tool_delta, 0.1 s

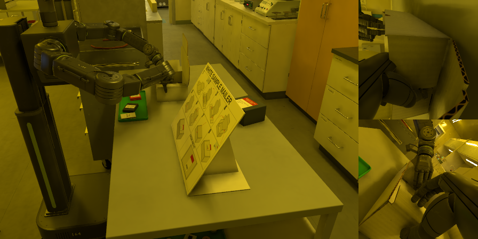R -79 546 1315, 6 92 38, -10 -37 92, 41, tips 12 6 104, 20 59 106, 6 60 105, -9 34 56, -18 33 50. L -59 595 1523, 67 75 -3, -2 6 100, 0, tips 13 -35 104, 20 -44 106, 5 -44 104, -9 -36 47, -18 -35 43. Base. Camera 621, -1 49 87, 100 2 0

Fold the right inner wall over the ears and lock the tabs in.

R500498503503500500480t501510500i499497499m500496499r500500498l500500499 L503500503500501500500t508462474i492525484m499515492r500501500l500500500 B500500500
